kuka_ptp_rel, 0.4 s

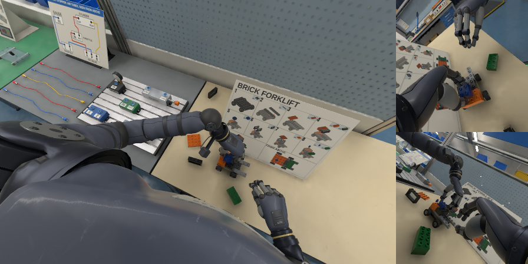R joints -55 10 -1 127 106 -28 -108, 264 -120 906, 55 38 -75, 61 43 67, 16, tips 15 31 124, 24 63 125, 6 63 126, -9 40 66, -21 39 60. L joints 25 28 -56 112 55 -68 -27, 349 -1 879, -4 0 -100, -6 100 0, 26, tips 14 -24 124, 23 -63 126, 6 -65 125, -10 -43 56, -22 -42 51. Torso joints 801. Base. Head 25 62. Camera 107 27 1493, 43 20 -88, 42 -91 0

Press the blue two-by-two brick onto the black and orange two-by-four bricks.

R: PTP_REL {A1 -0.01, A2 0.03, A3 0.01, A4 0.03, A5 -0.01, A6 0.02, A7 0.05}
L: PTP_REL {A1 -0.23, A2 -0.05, A3 -0.16, A4 -0.36, A5 -0.18, A6 0.38, A7 -0.26}
L: GRIP(11.0)
